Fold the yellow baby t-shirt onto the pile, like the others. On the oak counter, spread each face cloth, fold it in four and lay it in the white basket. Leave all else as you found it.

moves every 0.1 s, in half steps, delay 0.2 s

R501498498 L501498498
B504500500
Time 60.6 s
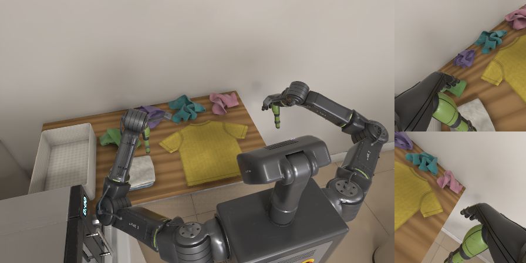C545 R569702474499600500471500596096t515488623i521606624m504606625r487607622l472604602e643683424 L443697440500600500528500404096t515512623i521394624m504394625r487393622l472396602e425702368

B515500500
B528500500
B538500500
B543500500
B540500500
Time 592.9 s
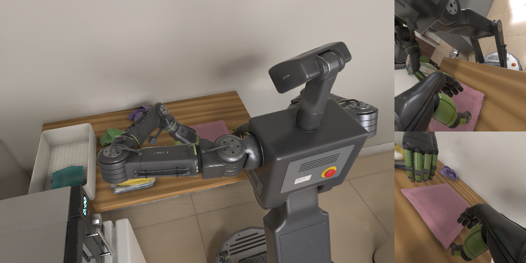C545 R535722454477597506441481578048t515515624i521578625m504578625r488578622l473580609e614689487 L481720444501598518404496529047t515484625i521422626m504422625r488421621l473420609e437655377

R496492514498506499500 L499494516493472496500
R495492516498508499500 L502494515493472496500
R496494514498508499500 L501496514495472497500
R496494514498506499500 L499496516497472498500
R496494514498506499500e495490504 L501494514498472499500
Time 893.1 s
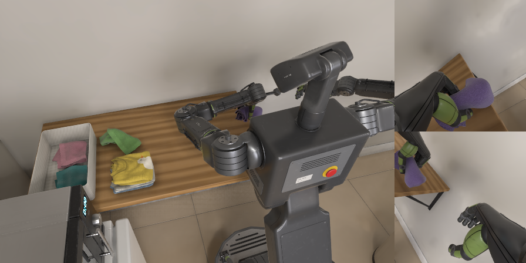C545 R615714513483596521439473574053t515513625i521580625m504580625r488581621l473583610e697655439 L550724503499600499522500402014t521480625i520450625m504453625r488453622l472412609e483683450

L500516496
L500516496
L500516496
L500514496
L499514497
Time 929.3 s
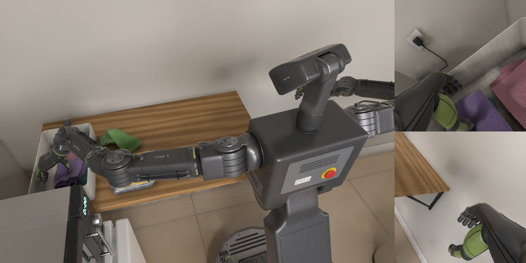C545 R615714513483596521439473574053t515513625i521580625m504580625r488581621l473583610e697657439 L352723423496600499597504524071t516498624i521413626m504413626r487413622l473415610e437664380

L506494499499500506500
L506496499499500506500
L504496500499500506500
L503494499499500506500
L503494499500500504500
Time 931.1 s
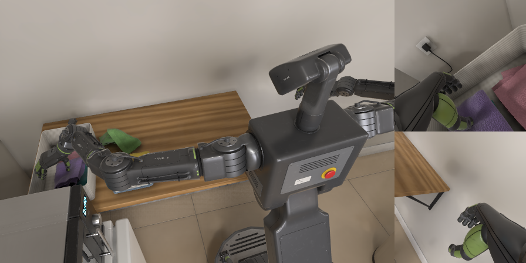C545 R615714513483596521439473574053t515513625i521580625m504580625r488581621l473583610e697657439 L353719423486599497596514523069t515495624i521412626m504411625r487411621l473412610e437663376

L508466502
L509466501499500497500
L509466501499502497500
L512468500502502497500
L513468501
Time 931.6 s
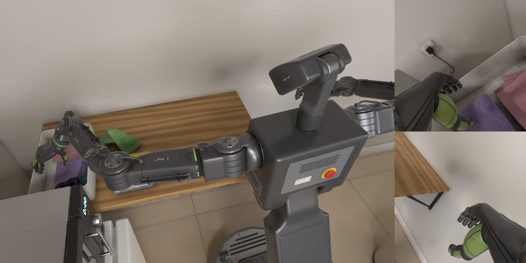C545 R615714513483596521439473574053t515513625i521580625m504580625r488581621l473583610e697657439 L354710424489599497597512524069t515495624i521412626m504411625r487411621l473412610e437661375

L515468502501502498500
L517470503
L520470503499502497500
L520470503499502497500
L521470504501502498500
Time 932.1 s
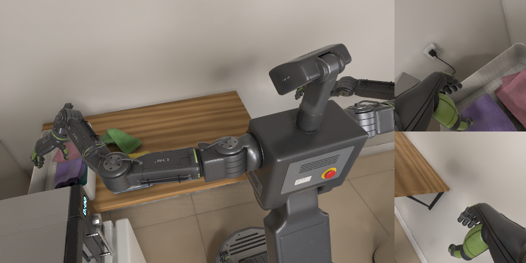C545 R615714513483596521439473574053t515513625i521580625m504580625r488581621l473583610e697657439 L357702425491600499597509522069t515495624i521412626m504411625r487411621l473412610e438660373

L521472504501502498500
L515482502
hold
hold
L501498498
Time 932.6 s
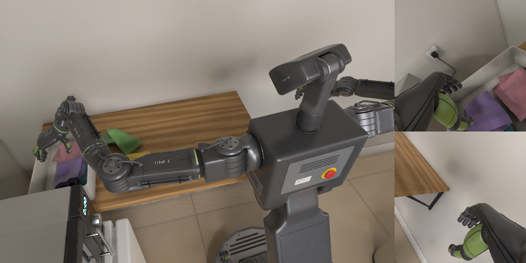C545 R615714513483596521439473574053t515513625i521580625m504580625r488581621l473583610e697657439 L362696426493600499598508520069t515495624i521412626m504411625r487411621l473412610e438658371

hold
hold
L500510493504500498500t500510500i500490500m500490500r500490500l499490496
L497522489507498493500
L497528489508496491500l499491496
L496526491510498492500
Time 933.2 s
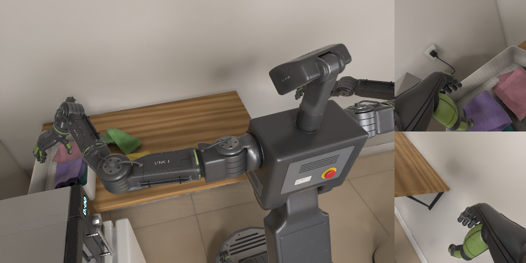C545 R615715513483596521439473574053t515513625i521580625m504580625r488581621l473583610e697657439 L362698425494600500598505521080t515501625i521405626m504406626r487405622l473408608e438658370

L496526491510498492500
L496526491508498491500
L497528493507498493500
L496528495505498491500
L496526495504498490500
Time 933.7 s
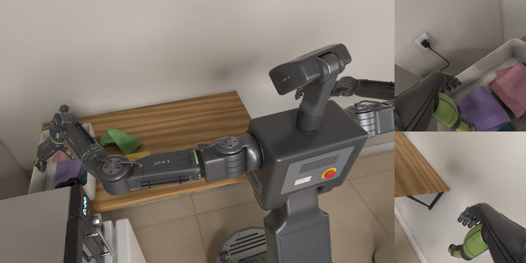C545 R615714513483596521439473574053t515513625i521580625m504580625r488581621l473583610e697657439 L361705423502600508597496523088t515505624i521402626m504402625r487401621l473405607e438659370

L495528497504500490500
L497528498504500490500
L497528498504500490500
L497528498504500490500
L499528497501500491500
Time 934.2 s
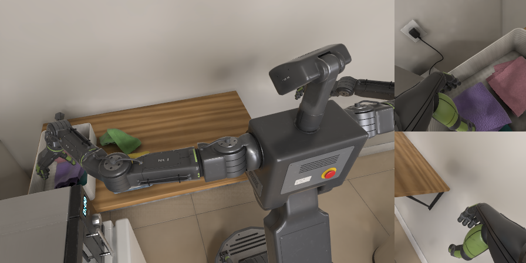C545 R615714513483596521439473574053t515513625i521580625m504580625r488581621l473583610e697657439 L359715423512598512596485523088t515505624i521402626m504402625r487401621l473405607e438661373

L500526500502500492500
L500526500502500492500
L501528498501500494500
L501528498501500494500
L503528499500500496500
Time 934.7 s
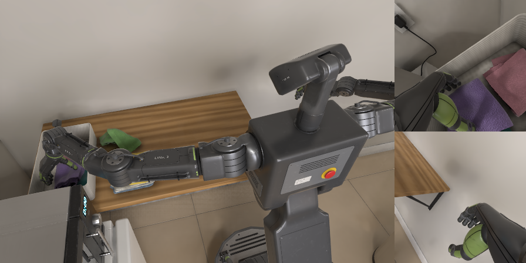C545 R615714513483596521439473574053t515513625i521580625m504580625r488581621l473583610e697657439 L358724423521597514594476523088t515505624i521402626m504402625r487401621l473405607e437664380

L503526499502500497500
L503514499501500498500t500499500
hold
hold
Lt500497501
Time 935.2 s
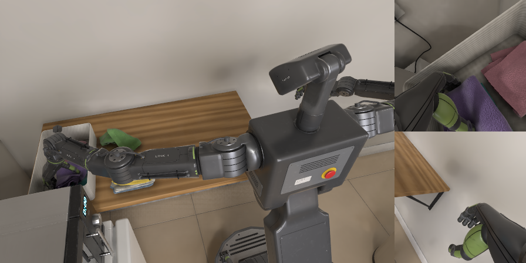C545 R615714513483596521439473574053t515513625i521580625m504580625r488581621l473583610e697657439 L359730423525596515593472522090t515507624i521402626m504402625r487401621l473405607e438667384

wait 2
Lt501497501
Lt501494500i500504500m500505500r500506500l499502501
L503502499500500500500t501495500
L506504501501500498500i500504500m500505500r500505500
L506504501500500496500t500494500i500504500m500504500r500502500
L506502501t501491501m500502500r500504500l500502501
L506500501501500498500t501482501i500507500m500504500r500505500l501503501
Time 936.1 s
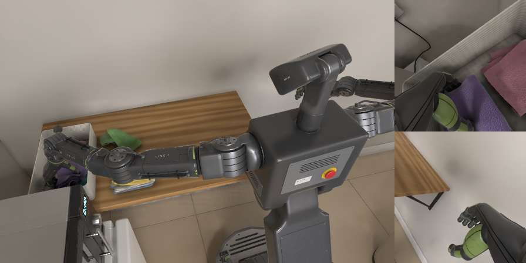C545 R615714513483596521439473574053t515513625i521580625m504580625r488581621l473583610e697657439 L359730423526595515593471522083t515504624i521406626m504406625r487407621l472407608e438667384

L504500500501500498500t502477501i499510501m500506500r500505500l501504501
L503500499501500498500t501483500i499508500r500504500l500504501
Lt501491500m500504500r500505500l500504500
Lt500496499i500502499m500504499r500506500l500505500
Lm500504500r500507500l500505500
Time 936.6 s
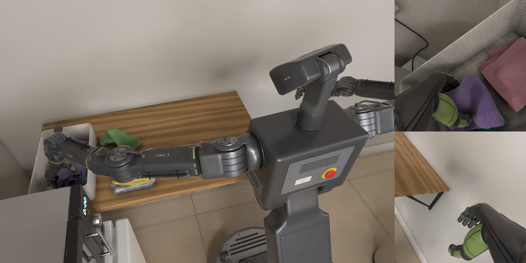C545 R615715513483596521439473574053t515513625i521580625m504580625r488581621l473583610e697657439 L361731424529594516592468522059t515488625i521416626m504413625r487413621l473412609e438667386

Lt500497499l500504500
Lt500497500i500501500m500503500r500504500l500504500
Lt500497500r500503500
Lt500497500r500503500
Lt500497500
Lt500498500
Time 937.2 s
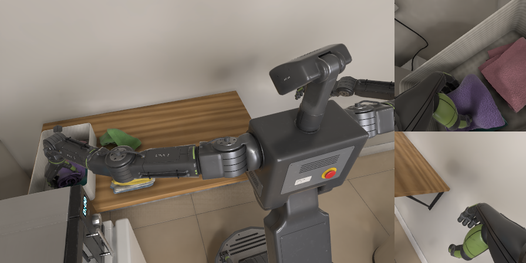C545 R615714513483596521439473574053t515513625i521580625m504580625r488581621l473583610e697657439 L361731423529594516592468522057t515490624i520418625m504419625r487422621l473421609e438667386

L501500498499500502500
L501494498497500512500
L503488499495498520500e500478446
L506484499494498522500
L506480499496500518500
L504474498
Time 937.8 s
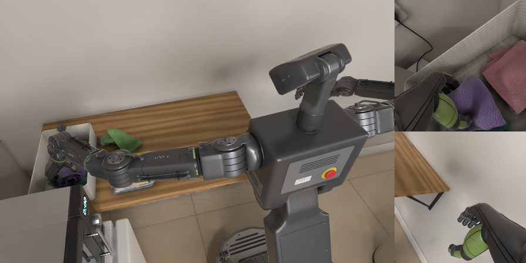C545 R615714513483596521439473574053t515513625i521580625m504580625r488581621l473583610e697656439 L360730424521597514594476523058t515491624i520418625m504419625r487422622l473421609e437665380

L503470499500500500500
L504470500504500490500r500501500l500501500
L504472500504500486500
L503482499504500490500
L504492500t500504500i501495500m500495500r500490500l500493500
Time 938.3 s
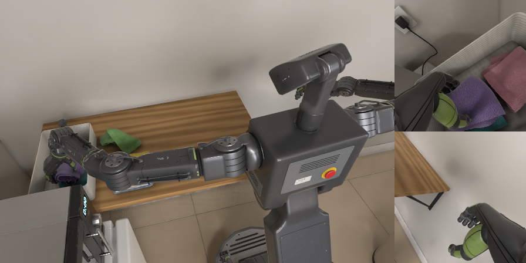C545 R615714513483596521439473574053t515513625i521580625m504580625r488581621l473583610e697656439 L361723424517598513595480523055t515489624i520418625m504419625r487423621l473421609e437662375

Lt500509500i501491500m500490500r500486500l500485499
Lr500487500
hold
hold
hold
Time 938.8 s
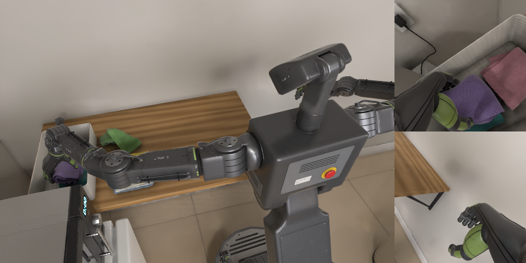C545 R615714513483596521439473574053t515513625i521580625m504580625r488581621l473583610e697656439 L361721424521597515594476523072t515496624i521410625m504410625r487409622l472408608e437662377

L501488498t500494500i500506500m500505500r500505500l500508502
L502480497499500497500t500494500l500509502
L502476497t500495500i500506500m500505500r500505500l500508501
L503478499501500498500t500495500i500506500m500505500r500505500l500504500
L503480499501500498500i500506500m500505500r500505500l500504500
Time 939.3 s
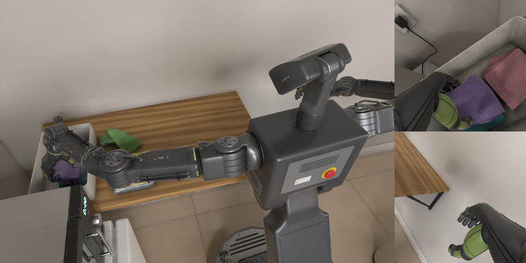C545 R615714513483596521439473574053t515513625i521580625m504580625r488581621l473583610e697656439 L361719424522596514594475523064t515493624i521414625m504413625r487413622l472415610e437662377

L501480498501500498500t500496500i500505500m500505500r500505500l500504500
L500480500501500498500t500496500i500505500m500505500r500505500l500504500
L500480500500500496500t500496500i500505500m500504500r500505500l500504500
L501480498t500496500i500505500m500504500r500505500l500504500
L501480498501500498500t500496500i500505500m500504500r500505500l500504500
